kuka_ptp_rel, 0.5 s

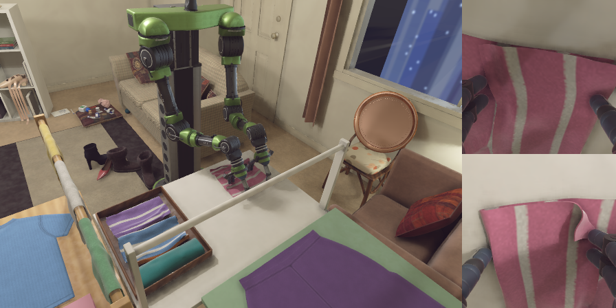R joints -16 13 93 -7 -68 -161, 594 -55 20, -1 7 -100, -100 1 1, 105, tips 0 -62 146, 12 61 146, -12 61 147. L joints -19 11 96 -12 -70 -158, 577 89 20, -1 -7 -100, 100 4 -1, 113, tips 0 66 145, 12 -64 147, -12 -64 147. Torso joints 551. Base. Camera 1385 -756 1004, -63 51 -59, 60 80 5

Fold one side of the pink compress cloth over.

R: PTP_REL {A1 -0.04, A2 -0.03, A3 1.34, A4 0.01, A5 -1.54, A6 -0.15}
R: GRIP(114.4)
R: SET_thumb({thumb_x 0.0, thumb_y -2.6, thumb_z 0.0})
R: SET_index({index_x 0.0, index_y 3.0, index_z 0.1})
R: SET_middle({middle_x 0.0, middle_y 2.8, middle_z 0.1})
L: PTP_REL {A1 -0.03, A2 0.02, A3 1.17, A4 0.21, A5 -1.35, A6 -0.21}
L: GRIP(120.5)
L: SET_thumb({thumb_x 0.0, thumb_y 2.4, thumb_z 0.0})
L: SET_index({index_x 0.0, index_y -3.4, index_z -0.1})
L: SET_middle({middle_x 0.0, middle_y -3.4, middle_z -0.1})
